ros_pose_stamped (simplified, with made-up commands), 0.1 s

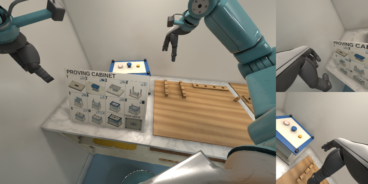R 524 -342 312, 1 0 -100, 96 -27 1, 96, tips 15 -12 123, 24 106 124, 7 106 125. L 458 140 344, 0 -1 -100, -82 -58 0, 30, tips 16 -16 107, 16 -78 107, 6 -44 74. Base. Head -22 46. Camera 158 -30 505, 65 -26 -72, -37 -93 0
right_pose: {position: {x: 0.5239, y: -0.3417, z: 0.3124}, orientation: {x: 0.795, y: 0.606, z: 0.002, w: 0.003}}
right_gripper: {position: 0.0960}
right_thumb: {thumb_x: 0.0148, thumb_y: -0.0123, thumb_z: 0.1228}
right_index: {index_x: 0.0242, index_y: 0.1056, index_z: 0.1243}
right_middle: {middle_x: 0.0069, middle_y: 0.1059, middle_z: 0.1249}
left_pose: {position: {x: 0.4582, y: 0.1396, z: 0.3443}, orientation: {x: 0.888, y: -0.460, z: 0.001, w: 0.003}}
left_gripper: {position: 0.0300}
left_thumb: {thumb_x: 0.0160, thumb_y: -0.0157, thumb_z: 0.1070}
left_index: {index_x: 0.0160, index_y: -0.0778, index_z: 0.1074}
left_middle: {middle_x: 0.0061, middle_y: -0.0437, middle_z: 0.0742}
base: {forward: 0.0000, left: 0.0000, turn_left: 0.000}
head: {pan: -0.381, tilt: 0.798}

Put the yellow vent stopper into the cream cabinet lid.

right_pose: {position: {x: 0.5209, y: -0.3433, z: 0.3131}, orientation: {x: 0.795, y: 0.606, z: 0.000, w: 0.001}}
right_thumb: {thumb_x: 0.0149, thumb_y: -0.0123, thumb_z: 0.1228}
right_index: {index_x: 0.0241, index_y: 0.1056, index_z: 0.1242}
right_middle: {middle_x: 0.0068, middle_y: 0.1061, middle_z: 0.1249}
left_pose: {position: {x: 0.4582, y: 0.1397, z: 0.3442}, orientation: {x: 0.888, y: -0.460, z: 0.001, w: 0.002}}
left_thumb: {thumb_x: 0.0161, thumb_y: -0.0156, thumb_z: 0.1070}
left_index: {index_x: 0.0157, index_y: -0.0777, index_z: 0.1073}
left_middle: {middle_x: 0.0061, middle_y: -0.0435, middle_z: 0.0735}
base: {forward: -0.0003, left: 0.0000, turn_left: 0.000}
